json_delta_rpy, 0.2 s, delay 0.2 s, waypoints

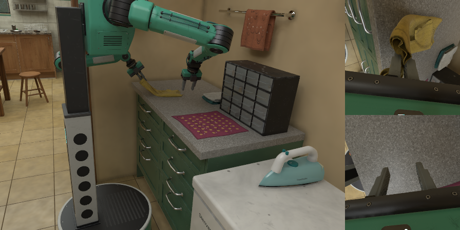R 518 -15 1039, 1 34 -94, 99 -13 -4, 51. L 353 299 1018, 60 -12 -79, 77 -17 61, 7. Base. Camera -233 -1357 1485, 41 83 -38, 91 -42 5

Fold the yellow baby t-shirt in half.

{"right": {"position": {"x": 0.6, "y": -0.3, "z": -0.6}, "rotation": {"roll": 0.2, "pitch": 0.1, "yaw": -0.5}}, "left": {"position": {"x": 40.5, "y": -7.8, "z": 20.0}, "rotation": {"roll": 2.6, "pitch": 13.2, "yaw": 0.4}, "grip": 0.07}, "base": {"forward": 0.1, "left": 0.0, "turn_left": 0.0}}
